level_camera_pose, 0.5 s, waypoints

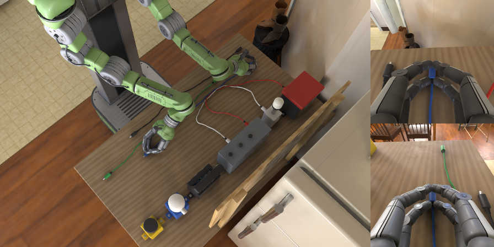R -174 1442 474, -59 58 -56, -69 0 72, 0, tips 18 -6 146, 18 5 145, -18 9 146, -18 -9 147. L 282 1442 896, 64 59 50, 61 0 -79, 0, tips 18 7 146, 18 -7 146, -18 -10 147, -18 10 146. Base. Camera 1469, -1 92 38, 100 2 0
R457860369441558444431500572000t500500500i500500500m500500500r500500500 L571860474564559550561500421000t500500500i500500500m500500500r500500500 B500500500

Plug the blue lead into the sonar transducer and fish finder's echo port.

R457850363443556440427497568000t500531478i500458465m500455464r500545464 L571851466567559544555499417000t500498499i500503498m500505498r500495498
